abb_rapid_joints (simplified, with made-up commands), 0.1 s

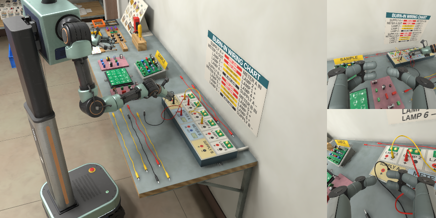R joints -8 17 100 45 -45 73, 541 -236 150, 71 37 -60, 26 -93 -27, 18, tips 0 -18 129, 12 17 131, -12 17 131. L joints -32 21 139 48 -38 60, 422 147 323, 77 -54 -33, -58 -82 0, 18, tips 0 18 130, 12 -17 130, -12 -17 130. Torso joints 870. Base. Camera -382 -1540 1197, 46 67 -59, 82 -57 0
T_ROB_R: MoveAbsJ [-7.8,16.5,99.7,44.9,-44.6,72.8], v10, fine, tool0;
T_ROB_R: g_MoveTo 18.0;
T_ROB_R: Set_thumb [0.0,-18.0,129.4];
T_ROB_R: Set_index [11.5,17.3,130.7];
T_ROB_R: Set_middle [-11.5,17.0,130.5];
T_ROB_L: MoveAbsJ [-31.8,21.1,138.7,48.0,-38.3,59.6], v10, fine, tool0;
T_ROB_L: g_MoveTo 18.2;
T_ROB_L: Set_thumb [0.0,18.2,129.7];
T_ROB_L: Set_index [11.5,-17.1,130.4];
T_ROB_L: Set_middle [-11.5,-17.1,130.4];
Set_torso [870.2];
Set_base [0.0,0.0,0.0];

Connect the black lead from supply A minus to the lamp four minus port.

T_ROB_R: MoveAbsJ [-9.0,17.4,102.7,45.2,-48.5,53.0], v150, fine, tool0;
T_ROB_R: g_MoveTo 18.1;
T_ROB_R: Set_thumb [0.0,-17.9,129.4];
T_ROB_R: Set_index [11.5,17.0,130.6];
T_ROB_R: Set_middle [-11.5,17.2,130.6];
T_ROB_L: MoveAbsJ [-31.8,21.0,138.7,47.9,-38.3,59.6], v10, fine, tool0;
T_ROB_L: g_MoveTo 18.5;
T_ROB_L: Set_thumb [0.0,18.7,129.2];
T_ROB_L: Set_index [11.5,-17.0,130.6];
T_ROB_L: Set_middle [-11.5,-17.0,130.7];
Set_base [0.0,-0.1,0.0];
